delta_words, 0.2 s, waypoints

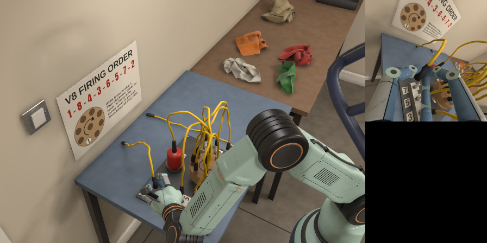R -72 869 645, -34 29 90, 90 -17 39, 8, tips 0 -19 146, 4 6 142, -9 4 142. Base. Camera 1904, 1 69 73, 100 -1 0

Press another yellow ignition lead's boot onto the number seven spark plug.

R right 17 down 25 away 11 tipaway 8 cw 12 tipleft 1 close 1t500529481i497481492m501487496 B500500500
